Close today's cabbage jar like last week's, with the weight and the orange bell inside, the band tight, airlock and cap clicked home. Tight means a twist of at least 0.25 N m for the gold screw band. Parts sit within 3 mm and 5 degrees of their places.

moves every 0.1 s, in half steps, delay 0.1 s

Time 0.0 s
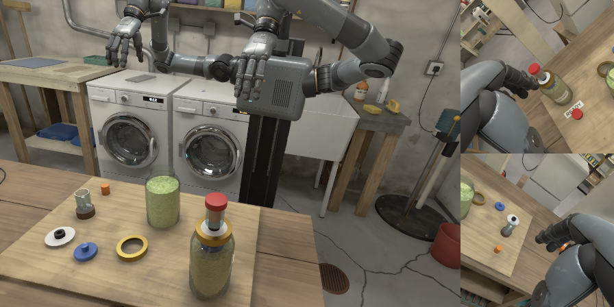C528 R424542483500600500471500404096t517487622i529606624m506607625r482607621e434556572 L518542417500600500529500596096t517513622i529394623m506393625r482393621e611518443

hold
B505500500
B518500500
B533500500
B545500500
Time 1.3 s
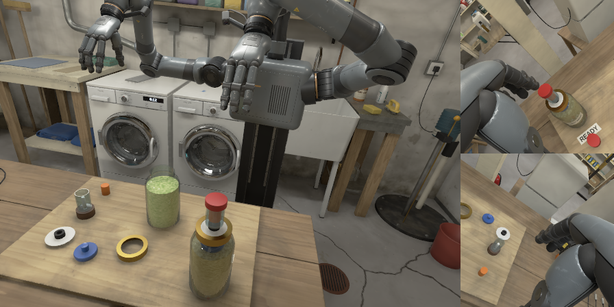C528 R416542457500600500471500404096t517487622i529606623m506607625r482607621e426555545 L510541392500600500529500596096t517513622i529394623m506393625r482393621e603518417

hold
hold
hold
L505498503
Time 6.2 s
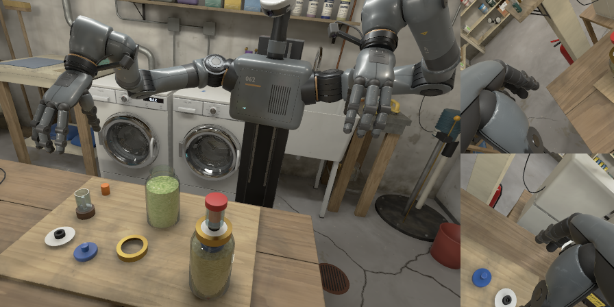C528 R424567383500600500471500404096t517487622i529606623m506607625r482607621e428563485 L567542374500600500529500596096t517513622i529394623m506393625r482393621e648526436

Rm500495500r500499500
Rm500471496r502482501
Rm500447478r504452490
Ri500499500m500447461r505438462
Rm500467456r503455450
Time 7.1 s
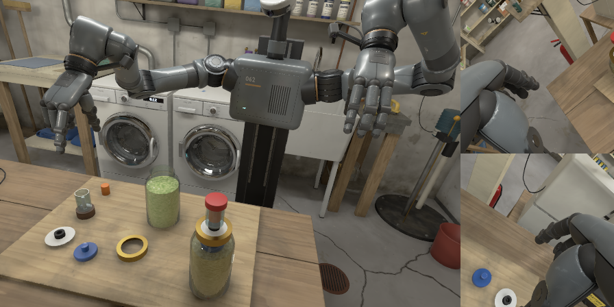C528 R424567383500600500471500404071t517487622i529605624m506544576r487540569e428563485 L567542374500600500529500596096t517513622i529394623m506393625r482393621e648526436

R501522494500498500500t500507502i499487502
R501546486500496500500t500511502i499484501
R501574476500494500500t500510501
R503596469500492500500t500512500i499491499
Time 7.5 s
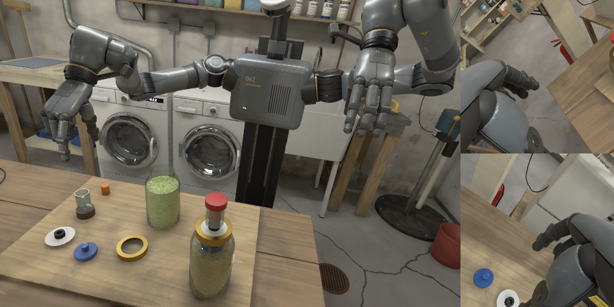C528 R424573381500600500473500404055t517495624i528590625m506544575r487541567e429565485 L567542374500600500529500596096t517513622i529394623m506393625r482393621e648526436

R502602467500492500500t500510500i500496500
R503602466500492500500t500511500i500495500
R503600466498492501500t500511500i499487499m500500499r500500499
R505602468498492501500t500499500i500498500m500501500r500499500
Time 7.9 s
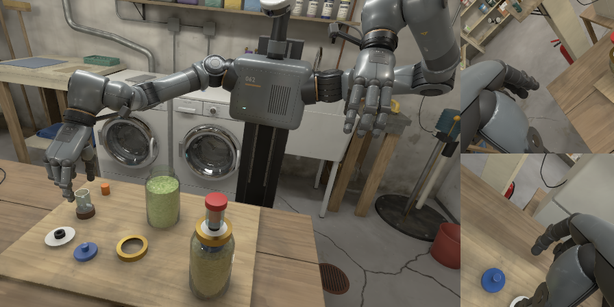C528 R425599372500600501480501402036t517510624i527581625m506544575r487541566e433575483 L567542374500600500529500596096t517513622i529394623m506393625r482393621e648526436

R503600469498492501500t500501500i500501500m500500501
R501598470499492498500m500500501r500500501
R501578476499492498500i500501500
R502552483498494501500
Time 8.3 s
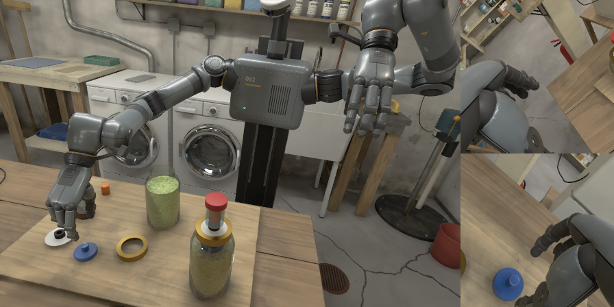C528 R425619366501600500486500401035t517511624i527581625m506544575r487540567e439581478 L567542374500600500529500596096t517513622i529394623m506393625r482393621e648526436

R501526492
R500506497
hold
hold
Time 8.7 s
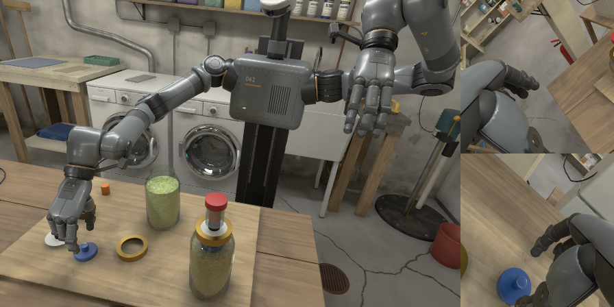C528 R425622364500600500487500401035t517511624i527581625m506544575r487540567e440581477 L567542374500600500529500596096t517513622i529394623m506393625r482393621e648526436

R498514501500498500500t500501500i500498500
R498530501t499507500i499492500
R498532501t500511500i499488500
R500524500t500511500i499488500
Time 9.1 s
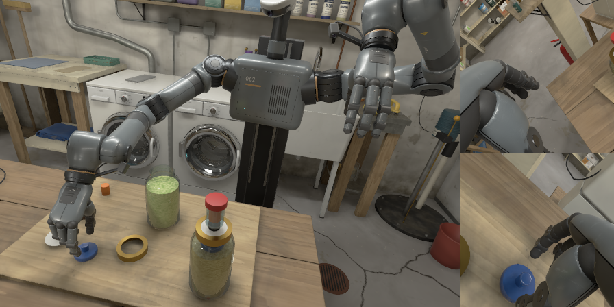C528 R425627364500600500488500401030t517514624i526577625m506544575r487540567e441582477 L567542374500600500529500596096t517513622i529394623m506393625r482393621e648526436

R500514500t500510500i499488500
R500506500t500510500i499488500
Rt500511500i499492500
Rt500510500i499494500
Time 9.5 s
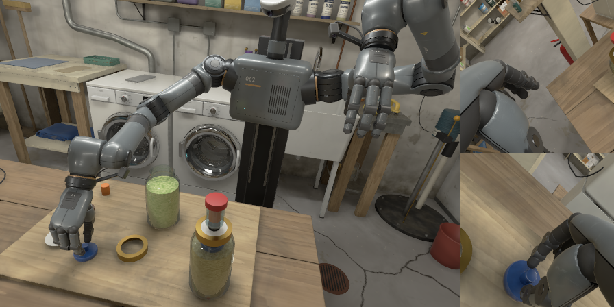C528 R425629364500600500488500401007t517529624i525560625m506544575r487540567e441584477 L567542374500600500529500596096t517513622i529394623m506393625r482393621e648526436

Rt500503499i499496499m500500499r500500499
R500500500t501505498i499490497m500500497r500500497
R501496502t502510496i499486494
R504476502500498500500t502512496i499487495m500500497r500500497
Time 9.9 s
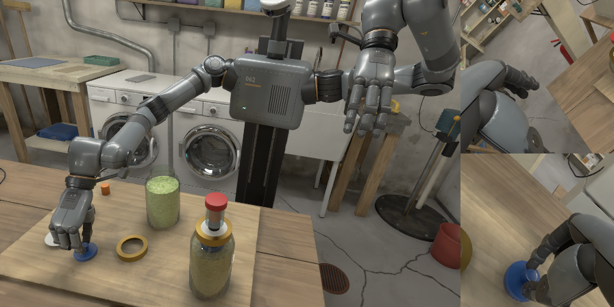C528 R425629364500600500488500401005t516530624i524558625m506544573r487540565e441584477 L567542374500600500529500596096t517513622i529394623m506393625r482393621e648526436

R507450505t502514496i499487495m500500497r500500497
R516424513500496500500m500500497r500500497e476476515
R523406522500494500500m500500497r500500497
R531402529500494500500t504514496m500500497r500500497
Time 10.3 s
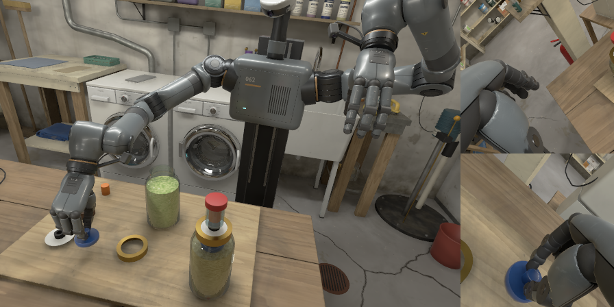C528 R428614367500600499491499400003t515531623i524557624m506544569r487540561e437579480 L567542374500600500529500596096t517513622i529394623m506393625r482393621e648526436

R537406532500494500500
R543412537502492499500m500500497r500501497
R549416540502492499500
R555422548502494499500i499487495m500500497
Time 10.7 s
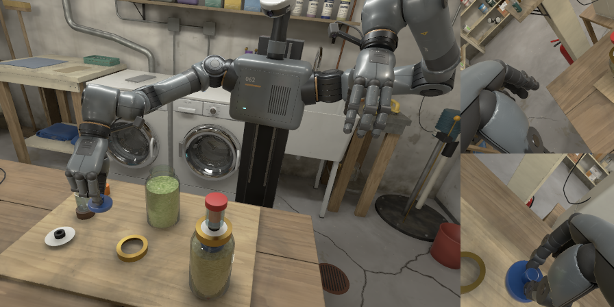C528 R437595375499600499497499400003t515531623i524557625m506544566r487541558e432575485 L567542374500600500529500596096t517513622i529394623m506393625r482393621e648526436

R560432554502494499500m500501498r500501499
R567446559502494499500
R572460562502494499500
R575480565502494499500e487500534
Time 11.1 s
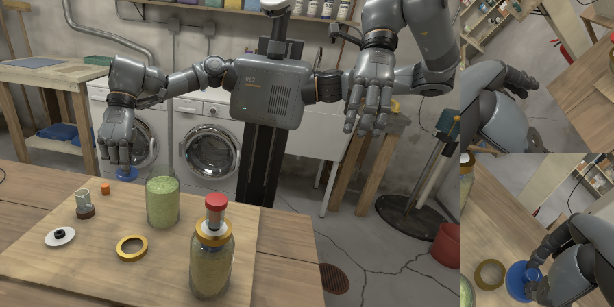C528 R452583388499600499501499400004t515531623i524557625m506545564r487542557e429574491 L567542374500600500529500596096t517513622i529394623m506393625r482393621e648526436

R573498564502494499500t505513497m500500499r500501499
R559510550502494499500
R540514532
R520510518502498499500
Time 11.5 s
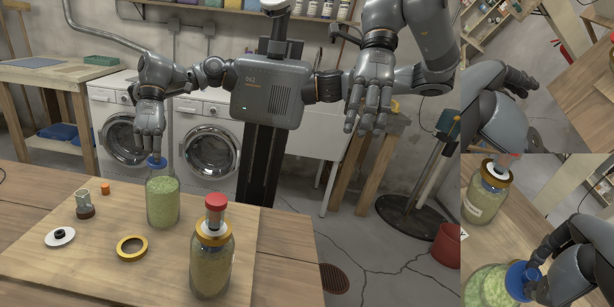C528 R464584399499600499505499400004t516531624i524557625m506545563r486543556e427575497 L567542374500600500529500596096t517513622i529394623m506393625r482393621e648526436

hold
hold
R500500500
R500502500
R500512500500500497500
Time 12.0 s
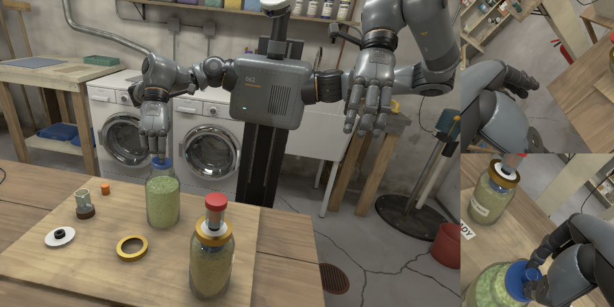C528 R465585399499600500505500400004t516531624i524557625m506545563r486543556e427575497 L567542374500600500529500596096t517513622i529394623m506393625r482393621e648526436

R501524502
R501532502499500498500
R500534500
R500532500
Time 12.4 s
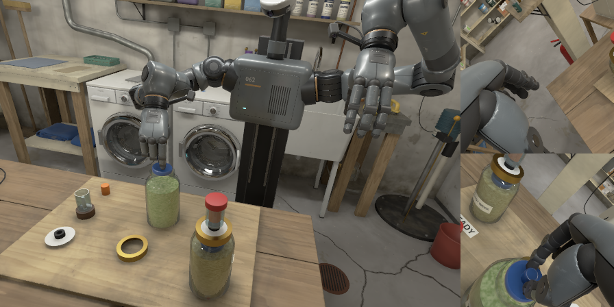C528 R465591399501600500505500400004t516531624i524557625m506545563r486543556e428578500 L567542374500600500529500596096t517513622i529394623m506393625r482393621e648526436

R500526500
R501518502
R501510502
R500504500
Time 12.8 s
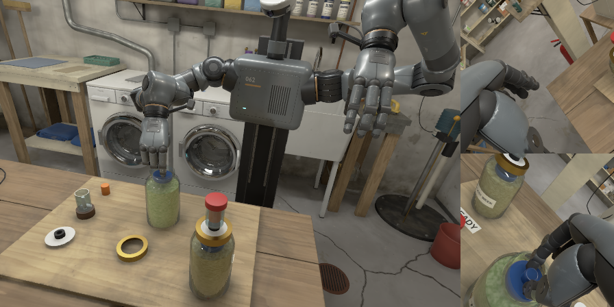C528 R465595399501600499505499400004t516531624i524557625m506545563r486543556e428580501 L567542374500600500529500596096t517513622i529394623m506393625r482393621e648526436

hold
hold
hold
Rt502507498i499493498
Rt500501500i500499500
